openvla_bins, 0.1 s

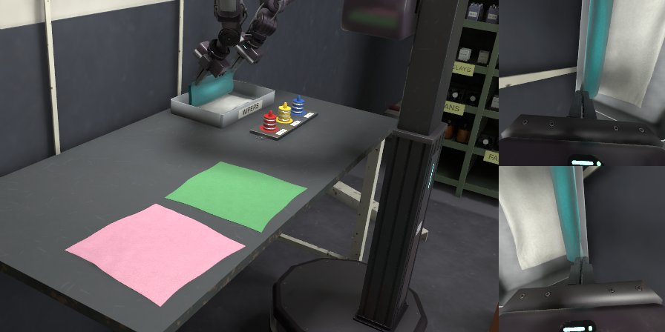R -59 -347 2035, -53 61 59, -67 -73 14, 3. L -170 -279 1868, -53 60 59, 67 73 -14, 3. Base. Camera 671, 8 -90 -43

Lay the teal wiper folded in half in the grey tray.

133 133 127 129 128 129 13 133 133 127 129 128 129 10 128 128 128
